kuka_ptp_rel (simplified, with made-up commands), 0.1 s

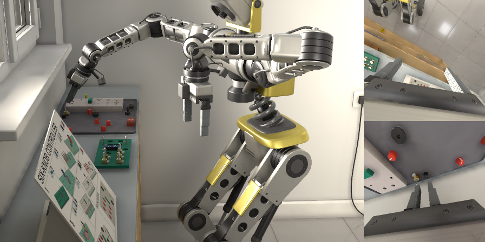R joints 105 69 -122 85 -105 52 -130, 533 -486 83, 42 -20 -88, 42 91 0, 19. L joints -14 113 26 126 114 -86 43, 321 312 223, 0 0 -100, 0 100 0, 110. Torso joints 317. Base. Camera 830 1588 710, -33 -89 -33, -94 34 1

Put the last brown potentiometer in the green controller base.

R: PTP_REL {A1 -1.00, A2 -0.17, A3 0.05, A4 -1.77, A5 0.57, A6 -1.24, A7 -1.31}
L: PTP_REL {A1 0.05, A2 -0.04, A3 -0.01, A4 0.04, A5 -0.02, A6 -0.03, A7 0.03}
